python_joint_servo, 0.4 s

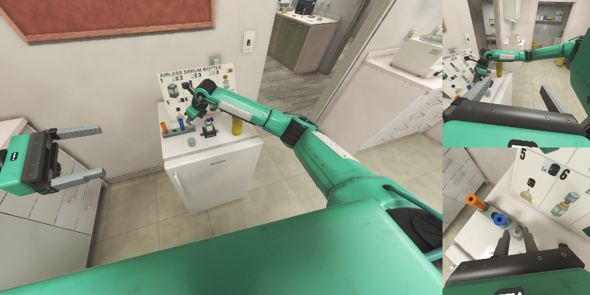R joints 67 19 -65 82 -118 71 5, 721 10 843, 33 40 -86, 77 -64 0, 29. L joints 0 60 19 140 123 -54 140, 384 209 1069, 26 -95 -19, -96 -24 -12, 110. Torso joints 537. Base. Camera 129 -15 1323, 62 -14 -77, -22 -98 0
right.servo_j([1.162, 0.326, -1.134, 1.423, -2.057, 1.245, 0.087])
right.gripper.move(0.029)
left.servo_j([-0.003, 1.050, 0.334, 2.450, 2.138, -0.947, 2.449])
left.gripper.move(0.110)
torso.move(0.537)
base.move(0.000, 0.000, 0.000)

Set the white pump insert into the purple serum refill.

right.servo_j([1.143, 0.312, -1.146, 1.392, -2.072, 1.214, 0.076])
